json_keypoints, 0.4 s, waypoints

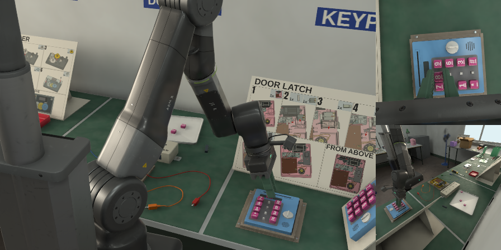R 385 -315 845, -2 -34 -94, -100 8 0, 16. Base. Camera -589 -344 1562, 85 23 -48, 27 -96 1
{"arm": {"points": [388.3, -273.5, 957.2, 403.3, -315.9, 844.5, 367.7, -313.2, 844.5]}, "base": [0.0, 0.0, 0.000]}

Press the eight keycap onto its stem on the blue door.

{"arm": {"points": [388.2, -273.7, 940.0, 396.0, -315.7, 827.4, 376.0, -314.3, 827.3]}, "base": [0.3, -0.2, 0.000]}
